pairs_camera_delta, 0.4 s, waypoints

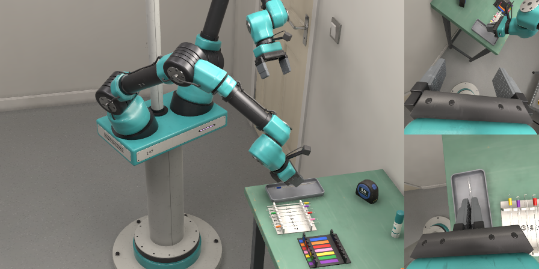R 321 154 1987, 64 54 54, 23 54 -81, 5. L 264 -224 2109, 32 94 -11, -81 21 -54, 94. Camera 1291, 0 -83 -56

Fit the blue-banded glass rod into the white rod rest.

R: position x=-10 y=+15 z=-74 rotation rx=+0.0 ry=+1.6 rz=+1.2 grip=-4
